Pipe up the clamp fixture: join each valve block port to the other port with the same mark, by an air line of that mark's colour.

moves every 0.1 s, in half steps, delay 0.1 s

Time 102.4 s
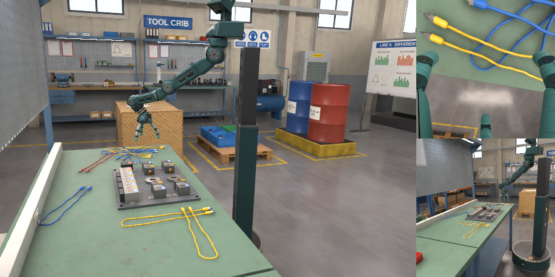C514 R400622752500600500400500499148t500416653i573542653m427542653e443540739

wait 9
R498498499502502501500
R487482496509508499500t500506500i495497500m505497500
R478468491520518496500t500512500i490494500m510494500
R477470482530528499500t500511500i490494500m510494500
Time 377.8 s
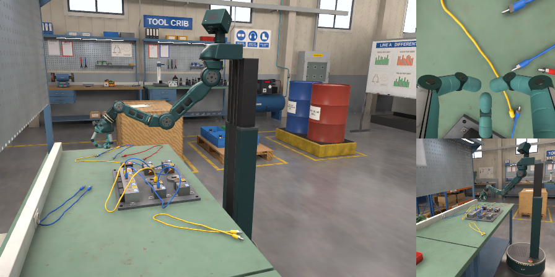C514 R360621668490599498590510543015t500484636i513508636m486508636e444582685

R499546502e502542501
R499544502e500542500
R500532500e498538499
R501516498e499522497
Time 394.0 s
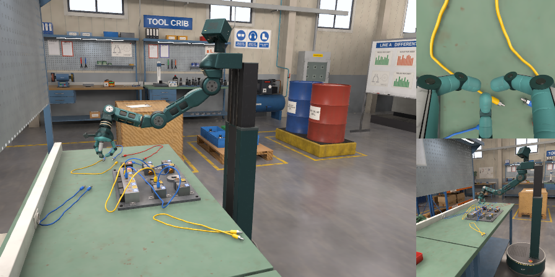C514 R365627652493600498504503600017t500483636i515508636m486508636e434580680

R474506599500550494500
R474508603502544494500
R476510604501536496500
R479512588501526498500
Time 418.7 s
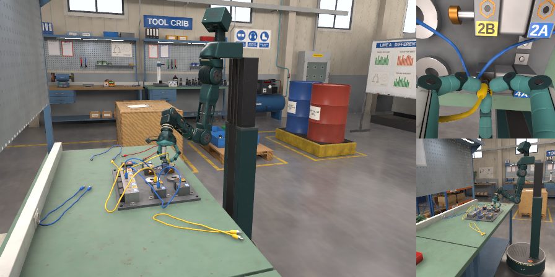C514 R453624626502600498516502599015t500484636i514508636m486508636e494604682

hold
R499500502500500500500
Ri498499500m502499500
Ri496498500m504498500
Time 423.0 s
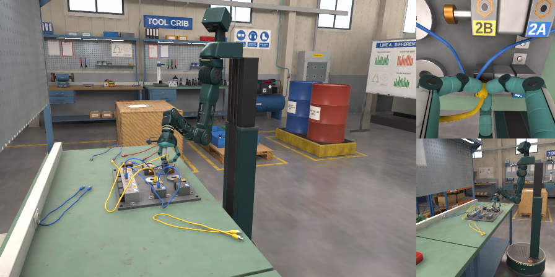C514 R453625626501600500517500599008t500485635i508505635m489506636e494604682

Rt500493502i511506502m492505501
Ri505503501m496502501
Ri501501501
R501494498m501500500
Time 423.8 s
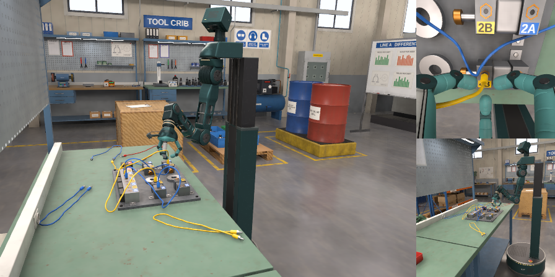C514 R453616626499600498517502599026t500478637i518511637m482510636e492603680

R457404534490504518500
R431432557492506523500t500501499
R416462576498506525500
R413484585507506523500t500501500
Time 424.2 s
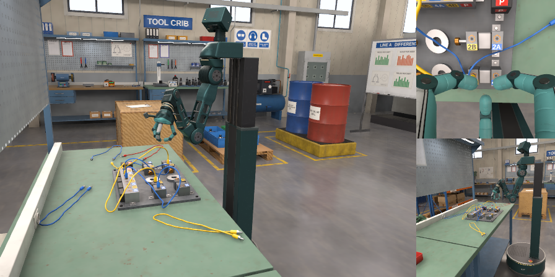C514 R441598634483598491519512597025t500479637i518511637m482510636e482600676

R412494587517504525500
R413500585523504526500
R412510581527502521500
R414528575530500516500
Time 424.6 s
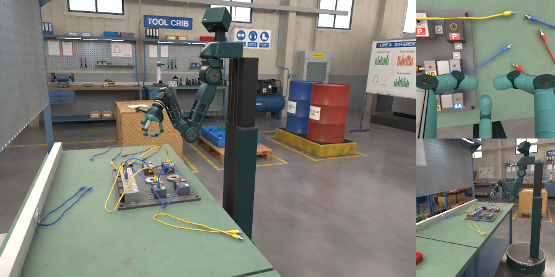C514 R421597654466594503520504598025t500479637i518511637m482510636e477600681

R427560560534500511500
R448590544534500507500
R474612521530498506500
R494618504526496504500
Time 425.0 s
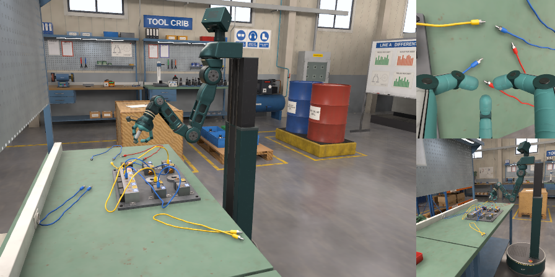C514 R407611666459588524521483596025t500479637i518511637m482510636e479601684

R503600499518496504500
R503572497508498503500
R503538497
hold
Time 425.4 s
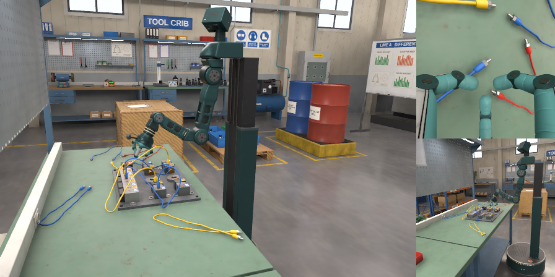C514 R407630666457584533520473594025t500479637i518511637m482510636e490603686

hold
hold
R500500500502500501500
hold
R491508503
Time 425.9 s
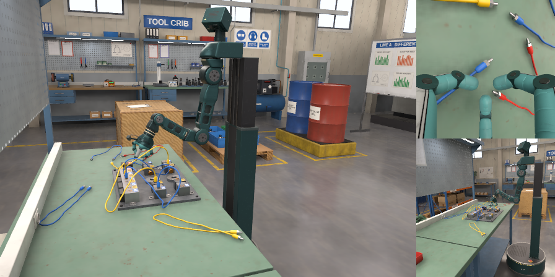C514 R407630666457584533520473594025t500479637i518511637m482510636e491604687

R475516506
R465522510
R463522509
R473522506
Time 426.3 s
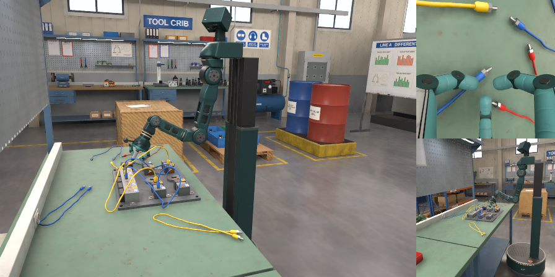C514 R401634668457584533519472594025t500479637i518511637m482510636e488603686

R489520503
R500516500
R502512501
R500508500
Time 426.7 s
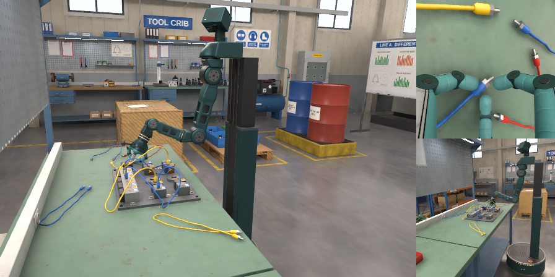C514 R399638668457584534520472594025t500479637i518511637m482510636e487603686

R500504500500502500500
hold
hold
Rt500503500i497498500m503498500
Rt500505500i495497500m504498500
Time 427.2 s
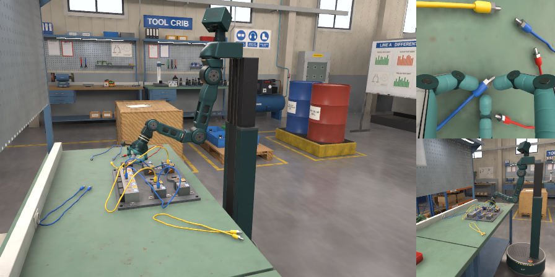C514 R399638668457584534520473594025t500480637i518511637m482510636e487603686

Rm504498500
Rt500504500i495497499m504498500
Rt500504500i495497499m504498500
Rt500502500i499499500m502499500
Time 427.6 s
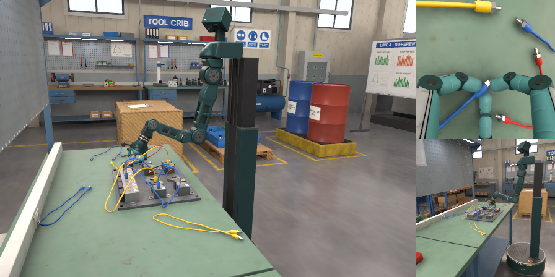C514 R399639668457584534520472594014t500485637i513508637m486508636e487603686

Rt500502498i497498498m504498497
Rt500504495i494497494m508495493
Rt500505495i493496494m509495493
Rt500504496i497498498m507496494
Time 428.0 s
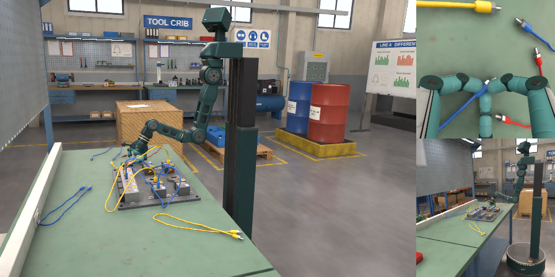C514 R399639668457584534520472594010t500485636i509505634m487507637e487603686

R500498500t500504498i501500501m505497496
R500492500t500505497i501500501m507496495
R498486499i499500500m508495494
R498478499t500505496
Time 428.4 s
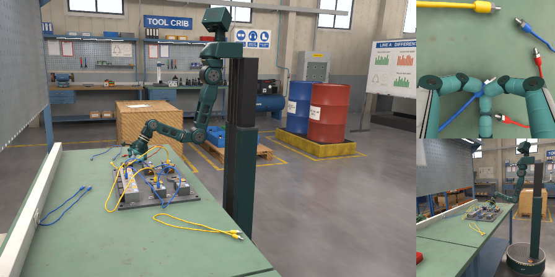C514 R399638668457584534520472594008t500485636i506504632m487507636e487603686

R500466500499500497500
R502448501489502490500
R511434497477504482500
R537424491467506472500t500506496
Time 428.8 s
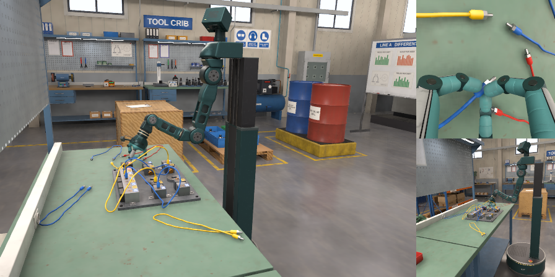C514 R399630668460586531520475595008t500485636i506503631m487507636e483602685

R565424481461506466500t500507495i498499499m509494492
R588436470461504464500t500508495i497498499m510493492
R602450460465504465500t500508494i497498498m511493491
R605460448469504467500i498498499m511493491
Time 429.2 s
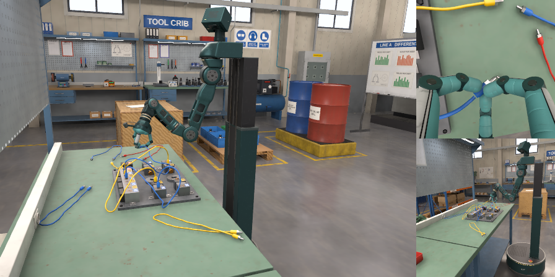C514 R412615664482598507520497598007t500485636i505503631m487507636e476600687

R602470439469502467500i499499500m511492490
R598476431470500465500i500500501m511492490
R593486429470500463500m511492490
R580514436470500456500m511492490
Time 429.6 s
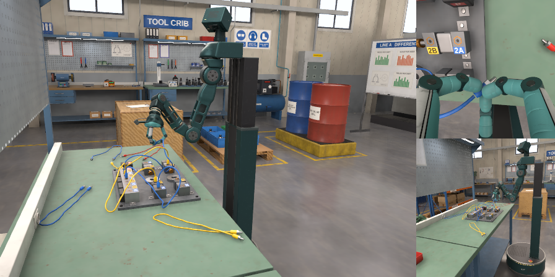C514 R435608651506599485523514596006t500485636i503502630m487507636e480601687

R562540447468500456500i501500502m511492490
R533556471474502464500i501500502m511492490
R507556492483502475500i501500502m511491490
R497534501492502487500t500507495i502501503m509492492
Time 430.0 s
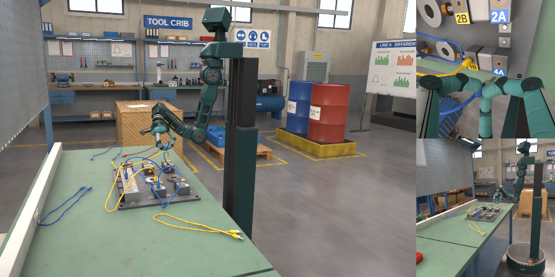C514 R449614640534588466529525592006t500485636i504502630m487507636e489603689

R499512502t500506496i504502504m507493493
R500502500500500500500m507493493
Ri503501503m507493493
Ri501500501m507493493
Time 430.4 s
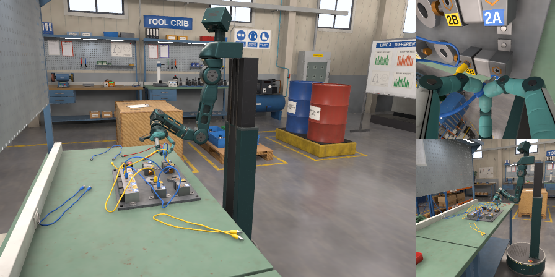C514 R449619640539584462531527591008t500485636i506503632m487507636e490604689

R500502500i500499501m507493493
R503510499497500501500m507493493
R503518497497500503500i500499500m507493493
R503518497i500499500m507493493
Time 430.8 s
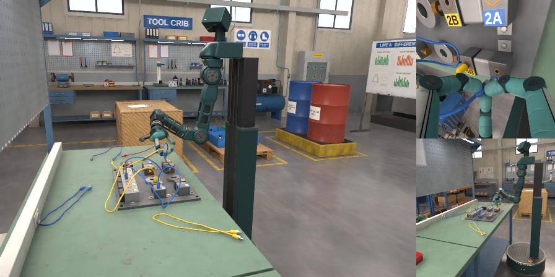C514 R449620639539584462531527591008t500485636i507504633m487507636e491604689

R503514499i500499500m507493493
R500510500i500499500m507493493
R497508501i500499500m507493493
Ri500499501m507493493
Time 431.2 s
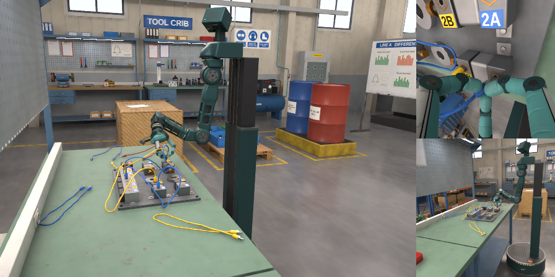C514 R450623639538584461531528591008t500485636i507504632m487507636e493604690

Ri500499501m507493493
Ri500499501m507493493
Ri500499501m507493493
Ri500499501m507493493
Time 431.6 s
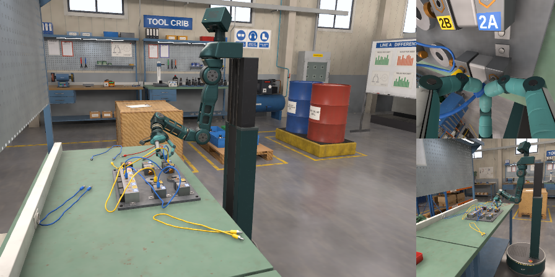C514 R449623639538584461531528591008t500485636i506504632m487507636e493604690

Ri500499501m507493493
Ri500499501m507493493
R499500502501500503500i500499501m507493493
R497500503504500506500i501499501m507493493
R494500504508500507500i500499501m507493493
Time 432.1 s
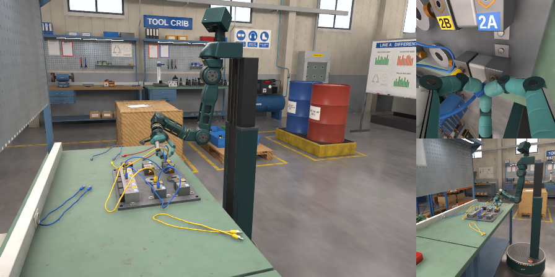C514 R449623639537585462530528591008t500485636i506504632m487507636e493604690

R492500506510500509500i500499500m507493493
R491500508511500512500i498499498m507493493
R493502508511500512500t500505497i499500499m506493494
R496502505508500509500t500506496i498499499m508493493
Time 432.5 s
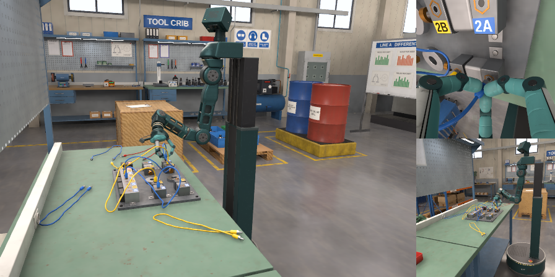C514 R448623641530590468528524593007t500485636i506503632m487507636e493604690

R499504502503500505500i498499498m509492492
Rt500507495i497498498m510491491
Rt500508495m510490491
Rt500506495i499500500m508492492
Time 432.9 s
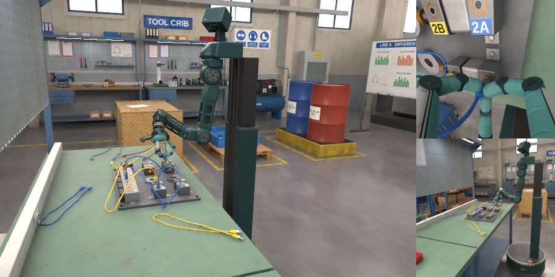C514 R447624641527592470527523593007t500485636i505503631m487507636e494604690

Rt500506496m508492493
Rt500507495i498499499m509491491
R500504500497500501500t500508494i497498498m510490490
R499506502497500503500t500507495i498499499m509491492
R500508500503500497500t500508495i497498499m510490491
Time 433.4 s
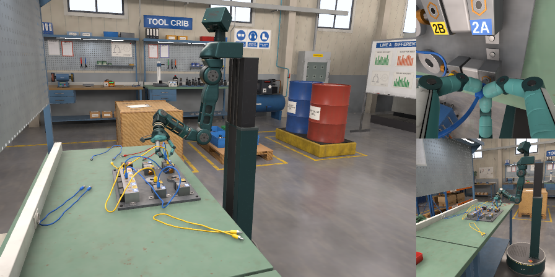C514 R447624641526591469527524593007t500485636i505503631m487507636e494604690

R499508496513500487500t500509493i496497497m512489489
R499510497509500492500t500510493i495497496m513489488
R499510502496500505500m513489488
Rm513488488
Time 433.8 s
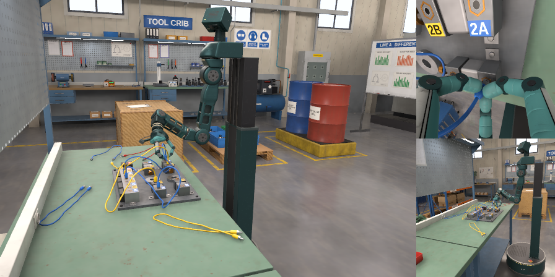C514 R447625641529591472528520594007t500485636i504502630m487507636e492604689

R501508503500500500500m513488488
R499502502503500497500t500511493i496497498m513488488
R497498501m513488488
Rm513488488
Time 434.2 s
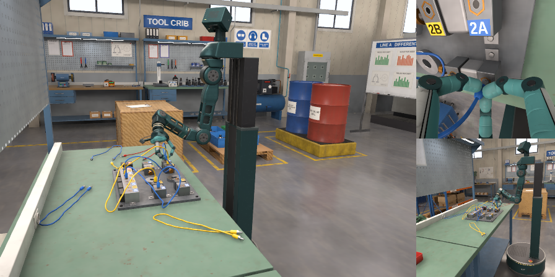C514 R447625641529591471528521594006t500485636i504502630m487507636e493604689

R500498500m513488488
Rt500509493i497498499m511489489
Rt500508494i500500501m509491491
Ri499499500m509492491
Rt500503498i499500500m504496496
Rt500499500i500500499m500500501
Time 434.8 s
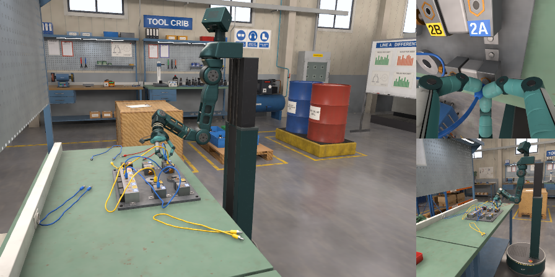C514 R447625641529591472528520594007t500485636i504502630m487507636e493604689

Ri501501500m499501500
Rt500498500i502501500m498501500
Rt500498500
hold
R503500499508500507500
R503498497519500519500t500501500i505503503m501500500
R504496495525500525500i506504504
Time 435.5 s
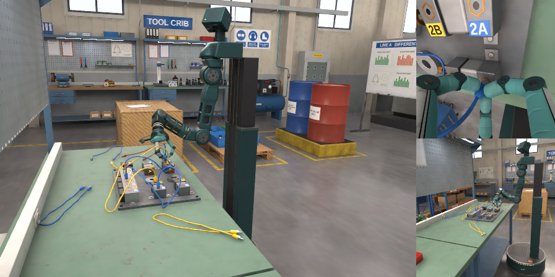C514 R447625641527593474528519594011t500482636i506503631m485508636e493604689

R504496495525500525500i506504505
R506496496525500525500
R506496496525500525500i502501502
R503498497517500518500i502501501
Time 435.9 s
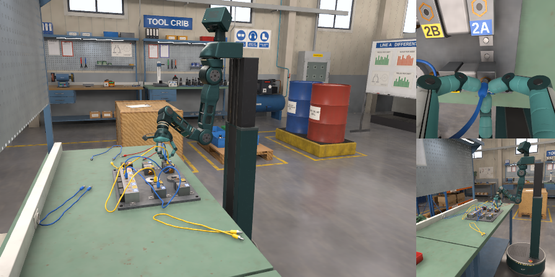C514 R448624641508599492525506597015t500483636i512507635m486508636e496604688

R502500501508500507500
R500500500
hold
R500500500
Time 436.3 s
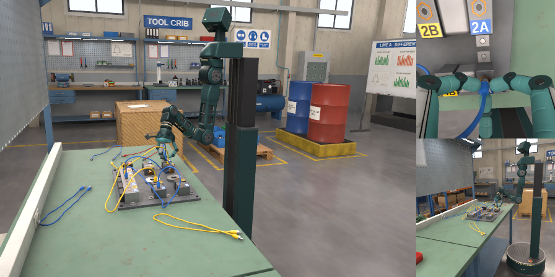C514 R448624641500600501525499597016t500483636i514508636m486508636e497604687

hold
hold
R502500501
hold
hold
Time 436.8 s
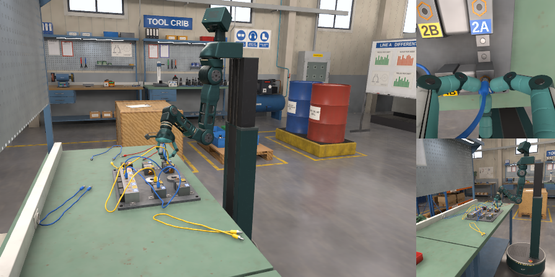C514 R448624641500600500525500597016t500483636i514508636m486508636e497604687

Rt500501500i499500500m501499500
Rt500505500i496498500m504498500
Rt500505500
Rt500500499i496498500m504497500
Rt500501499i499499499m502499499
Rt500509494i489493491m512493491
Rt500517488i480489481m520489481
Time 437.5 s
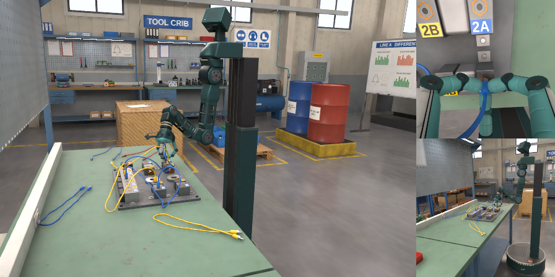C514 R448624641500600500525500597010t500486637i511506637m489506637e497604687

Rt500520484i477486476m524486475
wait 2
R500500500
R500504500t500520484
R500510500
R500516500501500498500
R500522500
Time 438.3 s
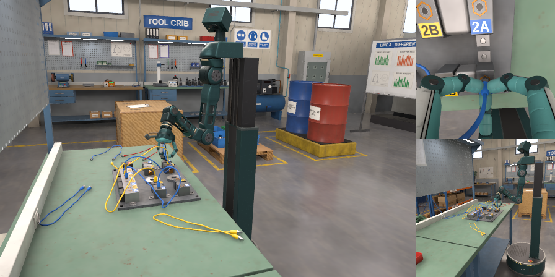C514 R448624641500600500525500597008t500487636i510506636m490506636e497604688

R502524501503500497500
R502526501
R502532501504500495500
R504536501
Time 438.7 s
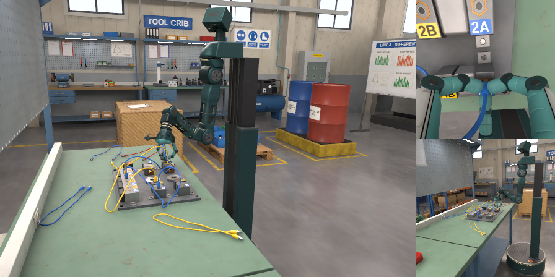C514 R448625641500600500525500597008t500487635i510506635m490506635e497604688

R504538501
hold
R504526501503500497500t500519486i476486479m524486478
R502512501503500499500
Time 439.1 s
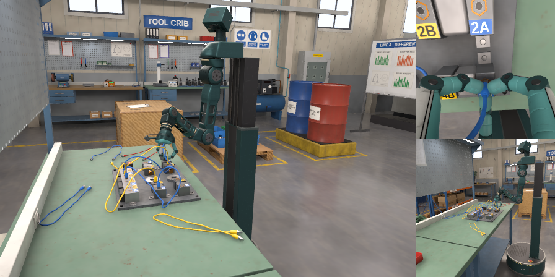C514 R448626641500600500525500597008t500487635i511506634m489506634e497604688

R502508501500500500500
R502508501
hold
hold
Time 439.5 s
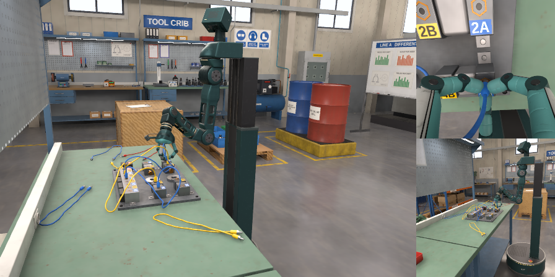C514 R448625641500600500525500597008t500487636i510506635m490506635e498605688

R500500500500500500500
hold
hold
hold
hold
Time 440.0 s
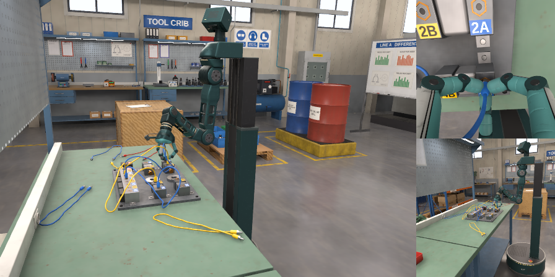C514 R448625641500600500525500597008t500488636i510506636m490506636e498604688

Rt500513489i483490484m518490484
Rt500502497i496498495m504498495
Rt500493500i506504500m494504500
Rt500492501i508505501m492505501
Rt500492502i509505502m491505502
Rt500496501i504503501m496503501
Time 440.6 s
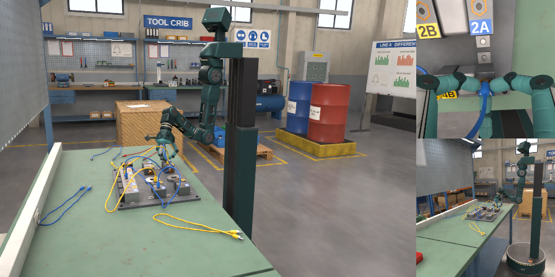C514 R448625641500600500525500597020t500481636i516509636m484509636e498604688

Rt500499500
R500496500t500501500i499500500m501500500
R502474501
R502446501499502502500
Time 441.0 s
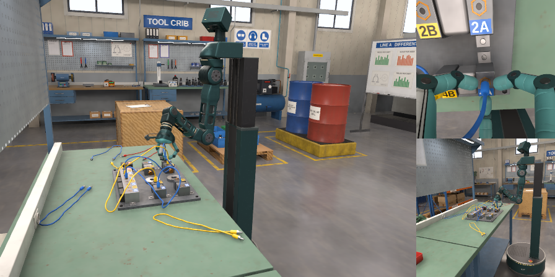C514 R448624641500600500525500597026t500479637i518511636m482511636e498604688

R496414501494506504500
R483398501491508510500
R451406507491512514500
R419428515492516516500
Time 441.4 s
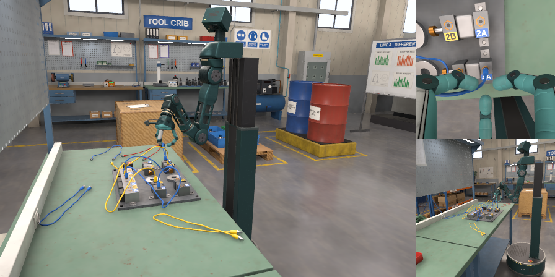C514 R445605641494600494529507595025t500479637i518510636m482510636e489603682

R399454526503516518500
R392474534511516516500
R388488533519514513500
R386498528524514510500
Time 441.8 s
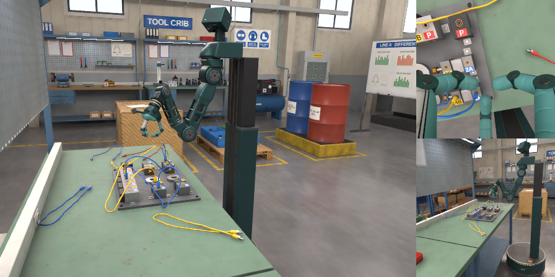C514 R422596647482598499540508591025t500479637i518510636m482510636e473598678

R383502523527514509500
R383504523528514509500
R384514525528512509500
R391530525527512507500
